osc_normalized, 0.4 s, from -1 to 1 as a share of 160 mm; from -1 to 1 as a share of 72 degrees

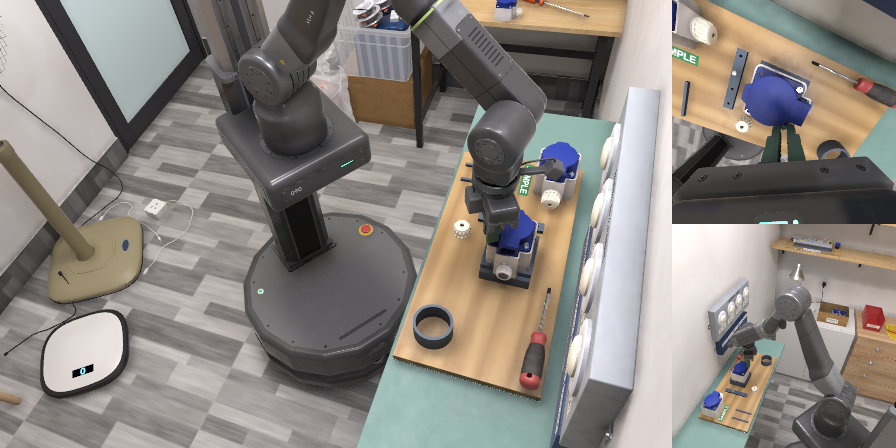R 549 133 933, 0 0 -100, 90 -43 0, 8. Base. Camera 1000 -320 1750, -60 23 -77, 52 84 -15

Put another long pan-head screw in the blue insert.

[0.005, -0.006, -0.055, 0.000, 0.000, 0.000, 1.00, 0.000, 0.000, 0.000]
